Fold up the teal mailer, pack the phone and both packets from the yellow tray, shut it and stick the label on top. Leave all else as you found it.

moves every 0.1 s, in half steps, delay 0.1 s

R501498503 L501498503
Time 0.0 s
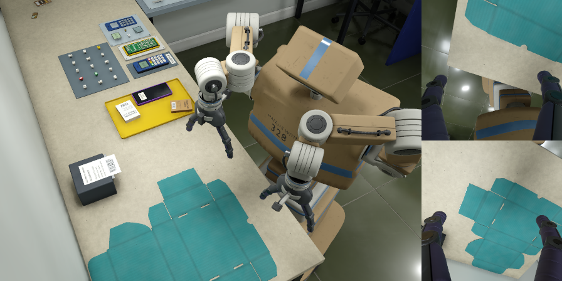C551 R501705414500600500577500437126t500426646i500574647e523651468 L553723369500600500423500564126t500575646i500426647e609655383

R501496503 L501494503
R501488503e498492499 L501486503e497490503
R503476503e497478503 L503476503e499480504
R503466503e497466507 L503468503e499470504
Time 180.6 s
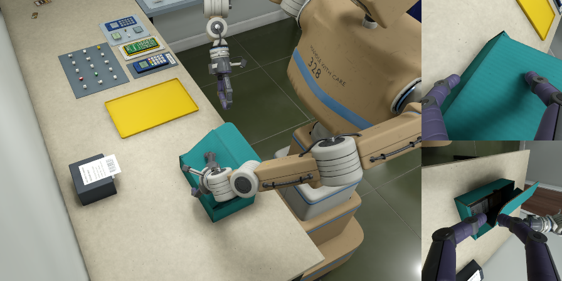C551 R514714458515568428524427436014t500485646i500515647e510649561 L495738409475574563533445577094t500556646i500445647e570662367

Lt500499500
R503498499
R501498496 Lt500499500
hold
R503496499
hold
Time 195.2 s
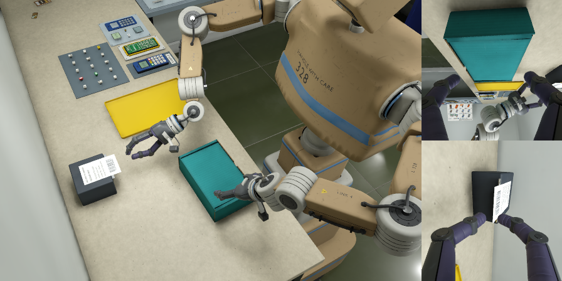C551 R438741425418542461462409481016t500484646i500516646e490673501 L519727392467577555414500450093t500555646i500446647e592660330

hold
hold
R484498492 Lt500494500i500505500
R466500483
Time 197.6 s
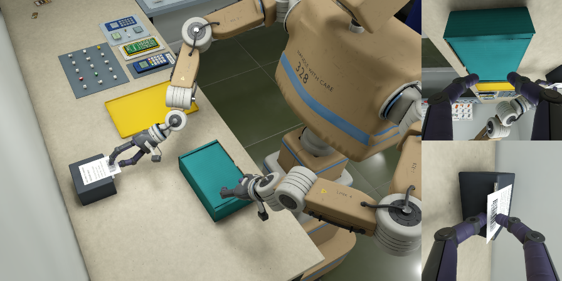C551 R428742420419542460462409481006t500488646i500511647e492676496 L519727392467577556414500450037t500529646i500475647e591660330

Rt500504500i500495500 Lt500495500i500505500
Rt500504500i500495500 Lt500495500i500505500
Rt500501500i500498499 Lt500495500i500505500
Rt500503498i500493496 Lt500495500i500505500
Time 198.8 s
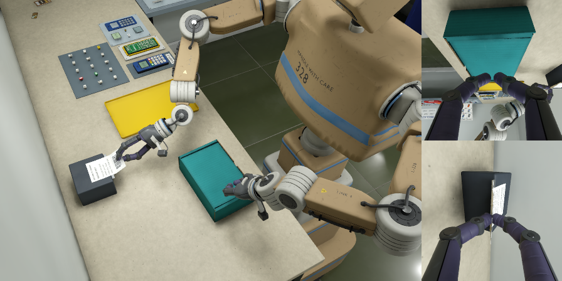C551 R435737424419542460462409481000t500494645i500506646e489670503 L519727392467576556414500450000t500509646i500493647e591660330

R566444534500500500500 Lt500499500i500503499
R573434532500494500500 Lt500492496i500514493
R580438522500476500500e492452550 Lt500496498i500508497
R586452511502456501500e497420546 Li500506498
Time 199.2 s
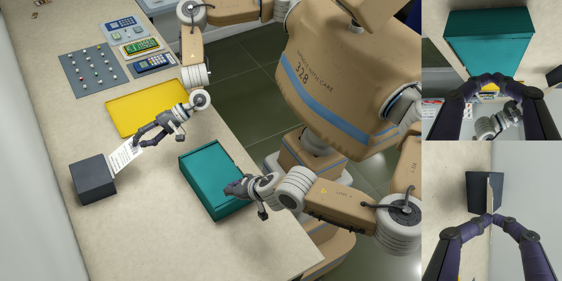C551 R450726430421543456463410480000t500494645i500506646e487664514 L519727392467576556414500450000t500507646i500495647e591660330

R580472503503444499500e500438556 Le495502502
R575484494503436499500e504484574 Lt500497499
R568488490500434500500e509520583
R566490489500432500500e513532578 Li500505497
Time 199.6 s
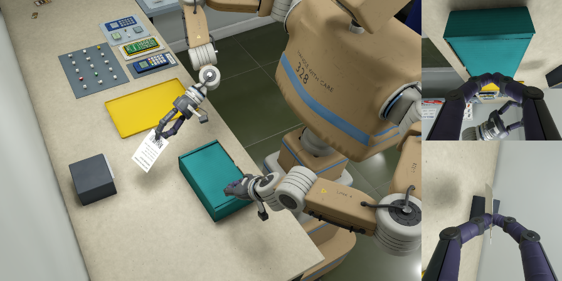C551 R466721430441544433471410466000t500494645i500506646e487657524 L519727392467577556414500450000t500507646i500495647e591660330

R567492487500432500500e513524561 Lt500497498
R566492484500432500500e509508533
R566496484503432499500e502492507 Li500505498
R566492484503432499500e496480488
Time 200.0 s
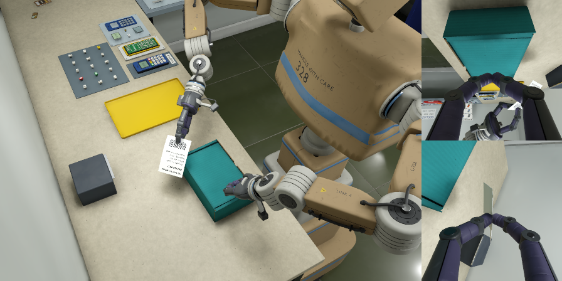C551 R482720426483545412493411456000t500494645i500506646e490660537 L519727392467577555414500450000t500508646i500495646e591660330

R568494483503430499500e493484467
R567494482501432498500e490490453 Lt500498499
R565492482501434498500e488488436
R560494482502440501500
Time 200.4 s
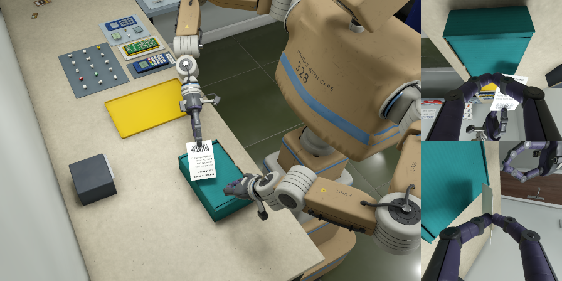C551 R497719422527546416514411456000t500494645i500506646e488657529 L519727392467577555414500450000t500508646i500495647e591660330

R538494489502462501500 Li500504498
R516496497
R503498503500498500500
hold
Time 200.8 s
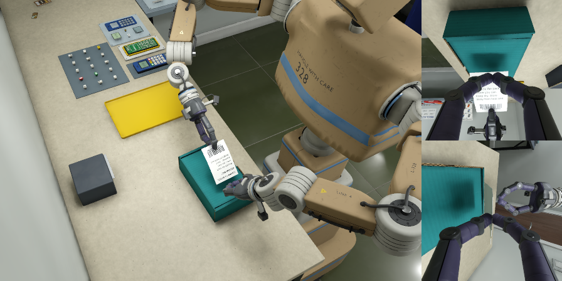C551 R504718420545547424524412460000t500494645i500506646e487656523 L519727392467577556414500450000t500508646i500495646e591660330

hold
hold
hold
R503498499
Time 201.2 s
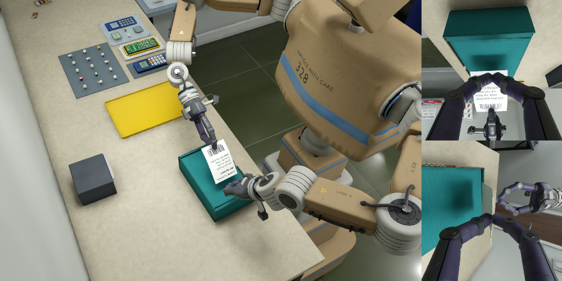C551 R504719421546547424524412460000t500494645i500506646e487656523 L519727392467577555414500450000t500508646i500495646e591660330

hold
R503496499
hold
Lt500498499
R504498501
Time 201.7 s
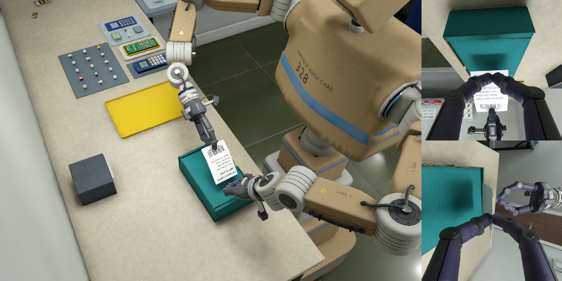C551 R504719420545547424524412460000t500494645i500506646e487656523 L519727392467577555414500450000t500508646i500495646e591660330

B501499500
B504498500
B505497500
hold
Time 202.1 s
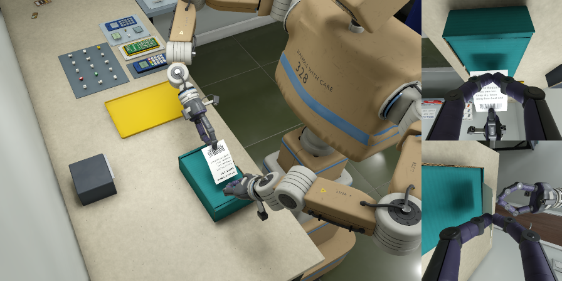C551 R503718420545547424524412460000t500494645i500506646e486656523 L518727392467577555414500449000t500508646i500495646e590660330

hold
hold
hold
hold
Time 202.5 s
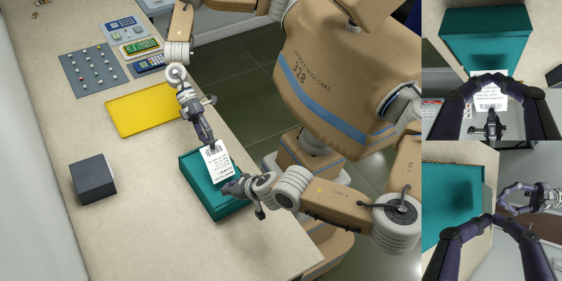C551 R503718420545547424524412460000t500494645i500506646e485656523 L518727392467577555414500450000t500508646i500495646e590660330

hold
Li500503499
hold
hold
Li500503498
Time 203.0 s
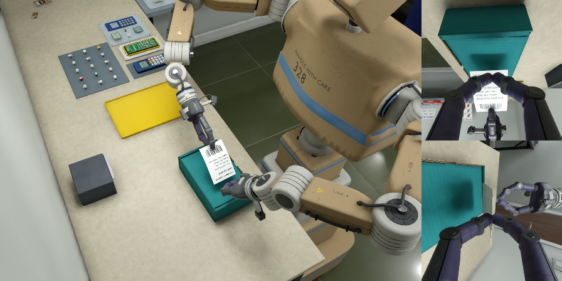C551 R502719420545547424524412460000t500494645i500506646e485656523 L517727392467577555414500450000t500508646i500495646e590660330

R502506501 L503500503
R507534498503500503500 L508506507500498500500
R507556498507500505500 L508510518
R502558505511500506500 L494512532
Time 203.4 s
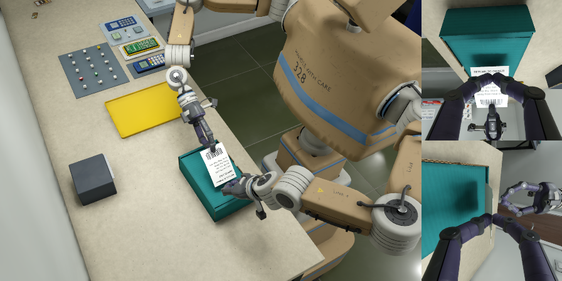C551 R503725420545549426526413458000t500494645i500506646e485659521 L518729394467577555414500449000t500508645i500494646e590661330

R495548513514500508500e499516485 L479512545
R492540514517500511500 L471514553
R495536513519500512500 L470520557
R500530506519500512500 L471526555
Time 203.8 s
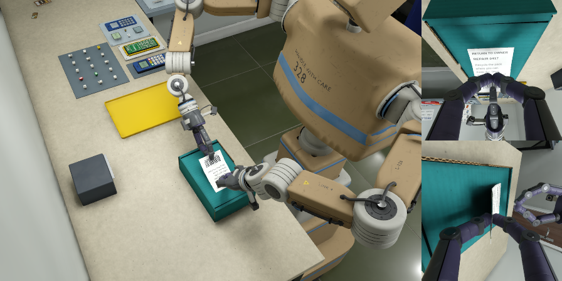C551 R502736422541561432531420448000t500494645i500506646e485660517 L512732405467577555414500449000t500508645i500494646e580664336

R501522503515500510500 L473532550i500504499
L478532541
R502500501 L486530531
L492526516
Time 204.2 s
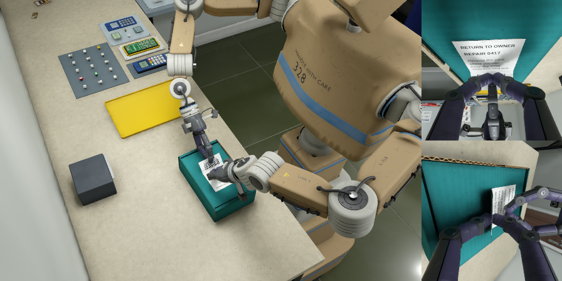C551 R501739423539567436535425443000t500494645i500506646e485659514 L507740413467577555414500449000t500508645i500495646e573669343

L498522506
L502514501t500497499i500506498
Lt500488494i500520489
Lt500479488i500532479
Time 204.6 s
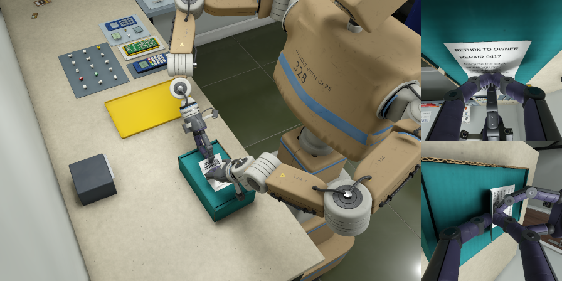C551 R502739423539567436535426443000t500494645i500506646e485659514 L506741414466576556414499449000t500507645i500495646e573671344

Lt500476486i500535475
R503496499502500501500t500504498i500492497
R503492497505500504500t500501499i500498499 Li500535476
R507488494507500505500t500498500i500502500
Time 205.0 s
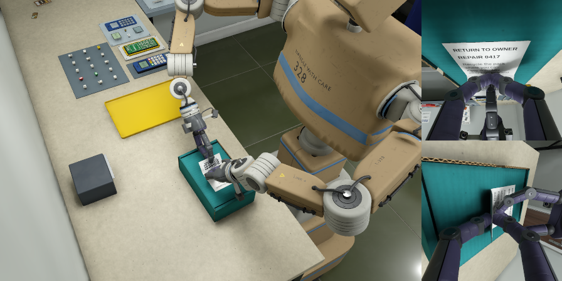C551 R502739423538568438535427442000t500493645i500506646e485658514 L506741414466576556414499449000t500505644i500496645e573671344

R507486492507500505500t500497500i500504500 Lt500476487i500536476
R507486494509502505500t500494500i500507500
R503486497509500505500t500493500
R502486501507500505500t500494500i500505500 Li500536475
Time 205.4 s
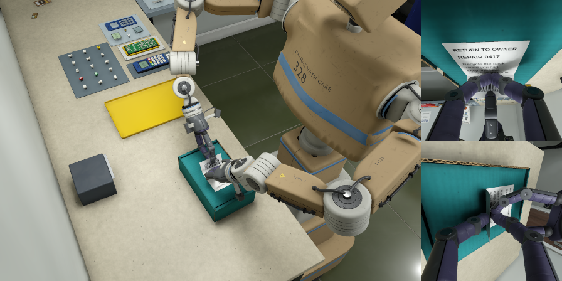C551 R503737421535573442538432437010t500485646i500512646e486654510 L506741414466576556414499449000t500505644i500495646e573671344

Rt500497500
hold
hold
R499494502t500502499
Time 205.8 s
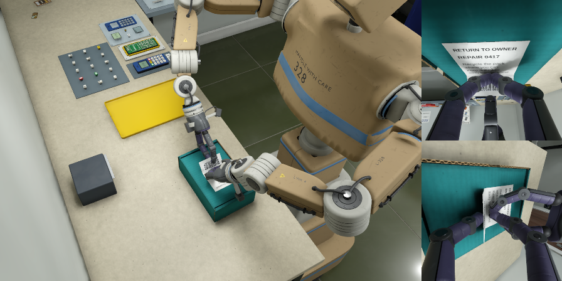C551 R503736421534574443538433436017t500481646i500514646e486653510 L506741414466576556414499449000t500505644i500495646e573671344

Rt500503499
R499494504
Rt500504499
hold
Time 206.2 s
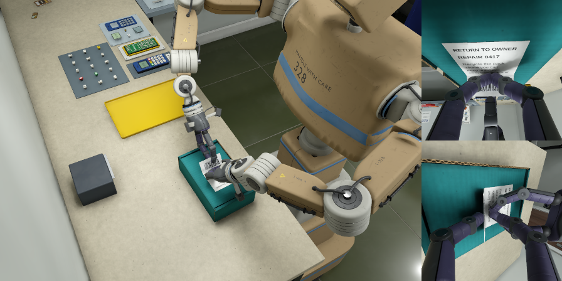C551 R502736421534574443538433436016t500482646i500515646e486653510 L506741414466576556414499449000t500505644i500495646e573671344

Rt500504499
R500494504t500504499
Rt500504499
R501494503
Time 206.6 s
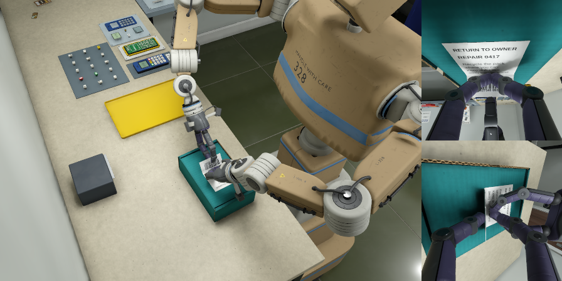C551 R502735421534574442538433436015t500483647i500515646e486653510 L506741414466576556414499449000t500505644i500495646e573671344

hold
R499494504t500504498
R499494504
hold
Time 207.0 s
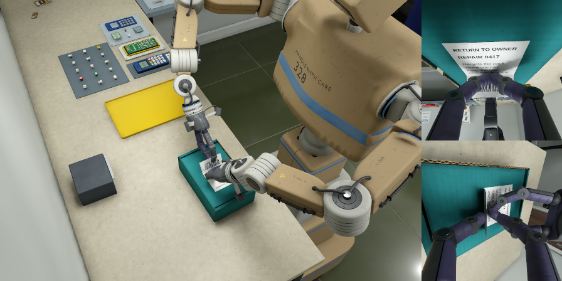C551 R502735422534574443538433436014t500484646i500515646e486652511 L506741414466576556414499449000t500505644i500495646e573671344

hold
R499494504
hold
R499494504
hold
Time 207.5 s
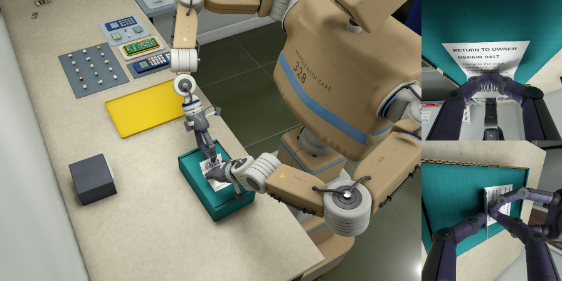C551 R502735422534574443538433436013t500485646i500515646e486652511 L506741414466576556414499449000t500505644i500495646e573671344

R500494504
Rt500502499
R501496503t500498501
hold
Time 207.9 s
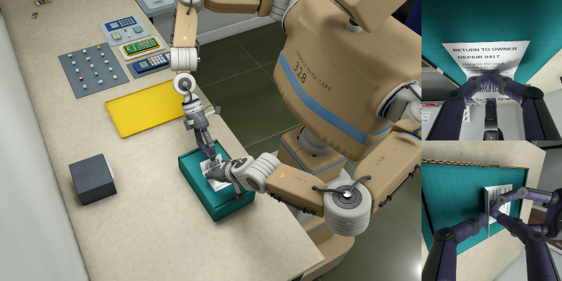C551 R502734422534574442538433436011t500487645i500515646e486652511 L506741414466576556414499449000t500505644i500495646e573671344

R502496501
hold
R501496503
R500494504
R498490506
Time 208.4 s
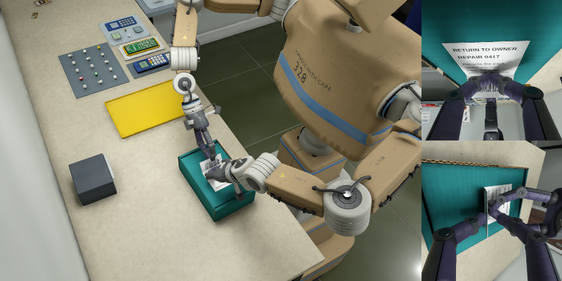C551 R502734422534574442538433436013t500485646i500515646e486652512 L506741414466576556414499449000t500505644i500495646e573671344

R497488507498500499500
R495486513497500497500
R490484522493500495500
R489484524493500495500
